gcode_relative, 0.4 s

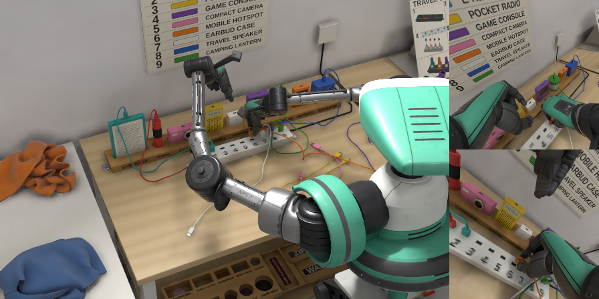R 650 79 72, 5 1 -100, 100 -1 5, 0, tips 14 34 126, 16 53 126, 7 45 63, -10 43 56, -22 42 51. L 678 145 211, -14 -39 -91, -94 34 0, 13, tips 15 -27 124, 15 -67 125, 7 -44 74, -10 -41 66, -21 -39 60. Base. Camera -653 768 1324, 67 -31 -67, -41 -91 1

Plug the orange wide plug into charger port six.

T1 G91 G1 X-0.7 Y-0.7 Z-2.6 A0.2 B0.9 C-0.5 S0.0
T1 M100 (thumb) 0.2 2.3 -0.5
T1 M100 (index) 0.3 -1.4 -0.6
T2 G91 G1 X0.0 Y0.0 Z0.0 A0.0 B0.0 C0.0 S13.2
